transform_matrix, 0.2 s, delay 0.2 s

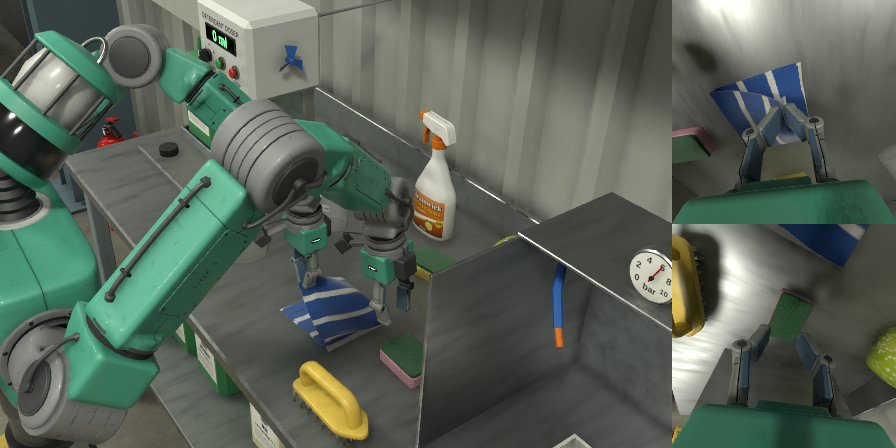R 552 -216 123, 10 -8 -99, 97 23 8, 35. L 502 -13 76, 1 0 -100, -3 100 0, 3. Base. Camera -67 -1011 950, 45 71 -55, 84 -54 0
right matrix: -0.224 0.969 0.101 0.552 0.969 0.233 -0.084 -0.216 -0.105 0.079 -0.991 0.123; gripper: 0.035
left matrix: -0.999 -0.032 0.006 0.502 -0.032 0.999 -0.003 -0.013 -0.006 -0.003 -1.000 0.076; gripper: 0.003
base: 0.000 0.000 0.000

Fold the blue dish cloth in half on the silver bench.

right matrix: -0.431 0.871 0.236 0.524 0.871 0.470 -0.145 -0.200 -0.237 0.142 -0.961 0.158
left matrix: -0.997 -0.081 -0.001 0.512 -0.081 0.997 -0.002 -0.011 0.001 -0.002 -1.000 0.172; gripper: 0.000
